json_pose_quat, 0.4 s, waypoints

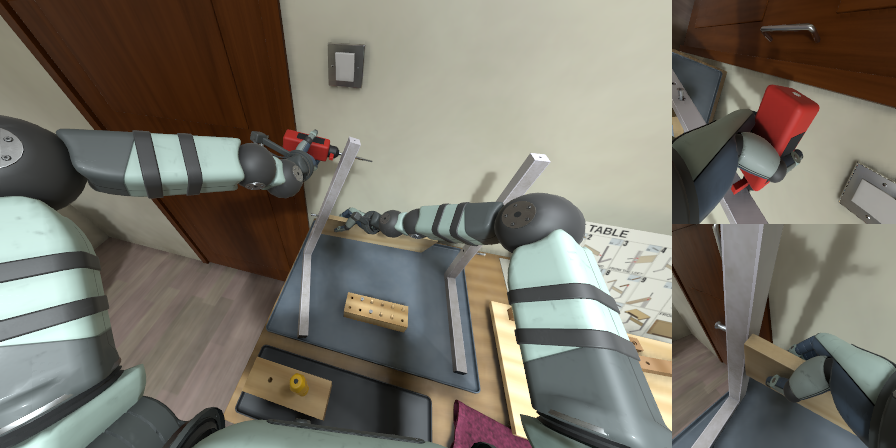R 604 49 162, -12 73 -67, 99 11 -5, 10, tips 14 27 104, 18 49 105, 3 51 106, -12 53 101. L 658 108 429, 87 -34 35, -43 -20 88, 9, tips 18 -27 101, 18 -50 103, 4 -46 101, -10 -53 101. Base. Head 6 48. Camera 136 8 699, 66 6 -74, 10 -100 0
{"right": {"position": [0.604, 0.049, 0.162], "rotation": [0.316, -0.616, -0.676, -0.254], "gripper": 0.010, "thumb": [0.014, 0.027, 0.104], "index": [0.018, 0.049, 0.105], "middle": [0.003, 0.051, 0.106], "ring": [-0.012, 0.053, 0.101]}, "left": {"position": [0.658, 0.108, 0.429], "rotation": [0.587, 0.519, 0.233, 0.576], "gripper": 0.009, "thumb": [0.018, -0.027, 0.101], "index": [0.018, -0.050, 0.103], "middle": [0.004, -0.046, 0.101], "ring": [-0.010, -0.053, 0.101]}, "base": [0.000, 0.000, 0.000], "head": [0.097, 0.835]}

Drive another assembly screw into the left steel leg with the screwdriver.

{"right": {"position": [0.604, 0.049, 0.164], "rotation": [0.287, -0.606, -0.686, -0.282], "gripper": 0.000, "thumb": [0.026, 0.072, 0.071], "index": [0.017, 0.021, 0.089], "middle": [0.005, 0.028, 0.092], "ring": [-0.011, 0.049, 0.100]}, "left": {"position": [0.662, 0.109, 0.430], "rotation": [0.587, 0.521, 0.233, 0.574], "gripper": 0.000, "thumb": [0.020, -0.061, 0.084], "index": [0.015, -0.018, 0.086], "middle": [0.004, -0.043, 0.100], "ring": [-0.009, -0.048, 0.100]}}
